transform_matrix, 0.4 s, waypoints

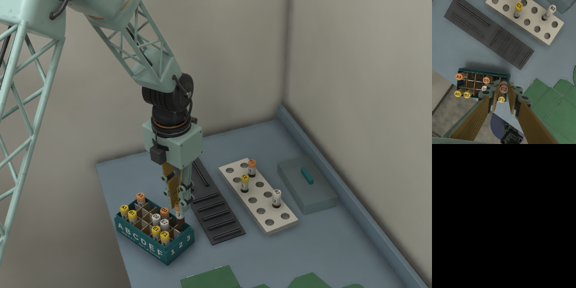R 482 -508 157, 0 0 -100, -87 -49 0, 22. Base. Camera -511 -268 1165, 73 -25 -63, -35 -94 -3
matrix: 0.490 -0.872 0.000 0.482 -0.872 -0.490 0.000 -0.508 0.000 0.000 -1.000 0.157; gripper: 0.022
base: 0.000 0.000 0.000

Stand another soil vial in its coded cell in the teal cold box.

matrix: 0.480 -0.877 -0.004 0.483 -0.877 -0.480 -0.003 -0.508 0.000 0.005 -1.000 0.110; gripper: 0.019
base: -0.001 0.000 0.000
